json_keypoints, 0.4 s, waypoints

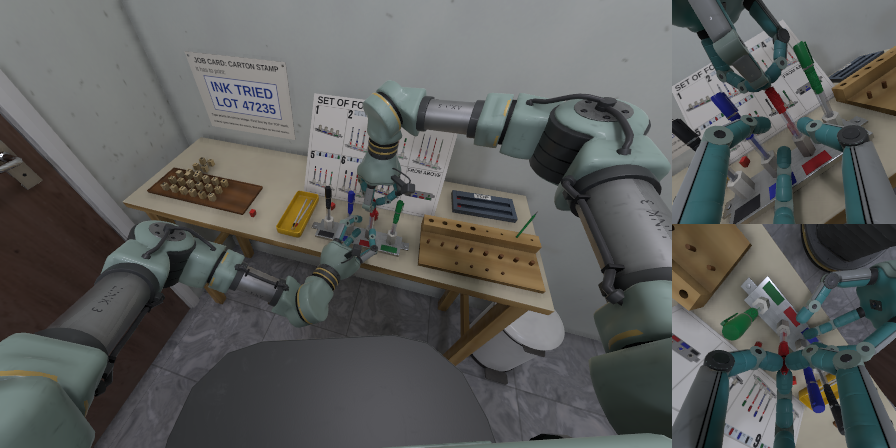R 569 -121 137, 0 0 -100, 1 100 0, 6, tips 0 -10 132, 10 5 132, -10 7 132. L 535 -91 84, 82 -57 0, -57 -82 1, 36, tips 0 26 146, 23 -13 146, -23 -13 146. Base. Camera 105 -5 594, 66 -3 -75, -5 -100 0
{"right": {"points": [568.5, -121.5, 257.3, 568.4, -134.4, 137.2, 568.7, -107.9, 137.3], "thumb": [0.0, -10.4, 132.0], "index": [10.0, 4.8, 132.4], "middle": [-10.3, 6.6, 132.3]}, "left": {"points": [436.3, -22.8, 83.5, 518.8, -114.3, 84.2, 550.7, -68.4, 83.9], "thumb": [0.0, 25.5, 146.2], "index": [22.5, -13.0, 146.5], "middle": [-22.8, -13.0, 146.3]}, "base": [0.0, 0.0, 0.000]}

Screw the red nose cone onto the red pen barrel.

{"right": {"points": [568.6, -121.7, 251.7, 562.4, -129.2, 131.7, 575.1, -113.8, 131.7], "thumb": [0.0, -5.4, 129.0], "index": [1.0, 1.8, 126.4], "middle": [-2.3, 0.6, 126.3]}, "left": {"points": [436.3, -22.7, 83.5, 519.0, -114.0, 84.2, 550.7, -68.5, 83.9], "thumb": [0.0, 25.6, 146.2], "index": [22.2, -13.1, 146.4], "middle": [-22.5, -12.5, 146.3]}, "base": [0.0, 0.1, 0.000]}
